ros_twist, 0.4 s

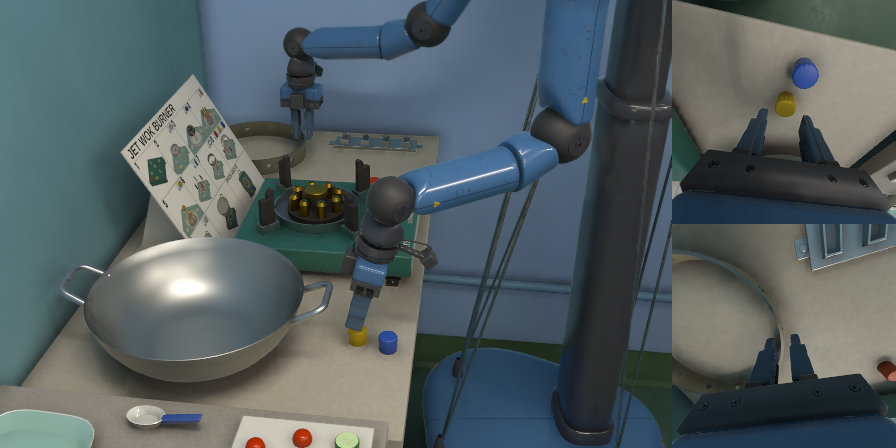R 531 -402 72, 0 1 -100, -98 21 0, 20. L 405 337 59, 24 -4 -97, 15 99 0, 45. Base. Camera 409 1467 866, 2 -87 -49, -100 -1 -2

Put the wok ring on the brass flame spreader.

right_twist: {linear: {x: 0.003, y: -0.020, z: -0.028}, angular: {x: 0.00, y: 0.00, z: -0.02}}
right_gripper: {position: 0.020}
left_twist: {linear: {x: 0.000, y: 0.000, z: 0.000}, angular: {x: 0.00, y: 0.00, z: 0.00}}
left_gripper: {position: 0.045}
cmd_vel: {linear: {x: 0.000, y: 0.000}, angular: {z: 0.000}}
